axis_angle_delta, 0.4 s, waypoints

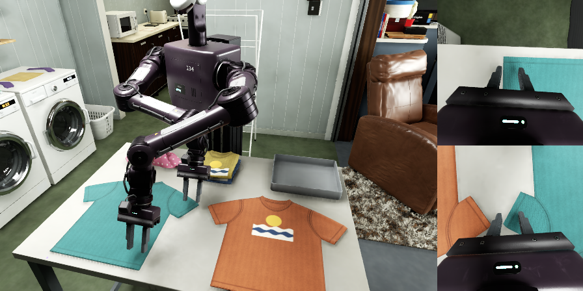R 375 235 843, 44 22 -87, 44 -90 0, 36. L 631 263 852, 38 18 -91, 38 -92 -2, 36. Base. Camera 909 801 1513, -67 -55 -51, -63 78 -1

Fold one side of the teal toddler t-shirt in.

right position: -0.2 0.2 -2.3; rotation: 0.86 0.06 0.51 0.2
left position: 0.5 0.4 -3.4; rotation: 0.20 -0.77 0.60 6.5
